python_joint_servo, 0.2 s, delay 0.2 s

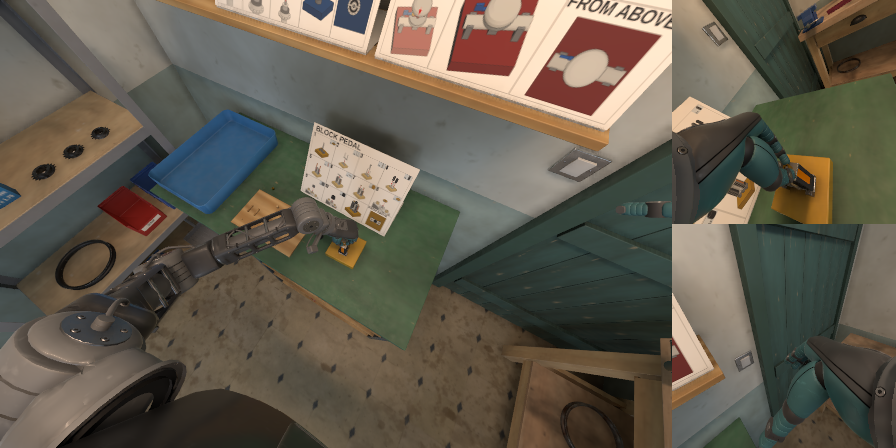R joints 113 61 -84 121 -115 98 -55, 539 -258 612, 49 29 -82, 50 -87 0, 96, tips 15 -12 123, 21 106 124, 4 106 125, -13 107 122. L joints 12 38 -33 109 48 -60 -16, 465 145 139, 0 0 -100, -63 78 0, 0, tips 15 -34 124, 16 -56 124, 6 -44 68, -10 -40 61. Torso joints 523. Base. Head 31 64. Camera 213 32 846, 38 22 -90, 51 -86 0
right.servo_j([1.976, 1.062, -1.461, 2.105, -2.015, 1.716, -0.968])
right.gripper.move(0.096)
right.move_thumb(0.015, -0.012, 0.123)
right.move_index(0.021, 0.106, 0.124)
right.move_middle(0.004, 0.106, 0.125)
right.move_ring(-0.013, 0.107, 0.122)
left.servo_j([0.207, 0.659, -0.571, 1.902, 0.831, -1.054, -0.278])
left.gripper.move(0.000)
left.move_thumb(0.015, -0.034, 0.124)
left.move_index(0.016, -0.056, 0.124)
left.move_middle(0.006, -0.044, 0.068)
left.move_ring(-0.010, -0.040, 0.061)
torso.move(0.523)
base.move(0.000, 0.000, 0.000)
head.move(0.533, 1.115)

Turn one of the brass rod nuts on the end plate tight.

right.servo_j([1.977, 1.062, -1.460, 2.103, -2.014, 1.716, -0.970])
left.servo_j([0.509, 0.620, -0.734, 1.582, 1.387, -1.361, -1.248])
left.move_thumb(0.016, -0.045, 0.121)
left.move_index(0.017, -0.050, 0.122)
left.move_middle(0.006, -0.044, 0.064)
left.move_ring(-0.010, -0.042, 0.058)
